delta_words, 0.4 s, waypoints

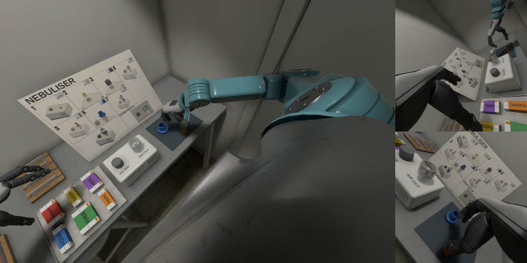R -94 493 386, 0 100 1, -87 0 50, 55, tips 15 11 124, 24 81 125, 6 82 125. L -406 400 84, 1 94 34, -3 34 -94, 96, tips 15 12 123, 21 -106 124, 4 -106 125. Base. Camera 597, 0 82 57, 100 0 0

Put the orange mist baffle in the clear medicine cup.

R right 34 down 22 away 26 tipaway 0 open 1t499500500i501500500m500500499 L up 1 B500500500
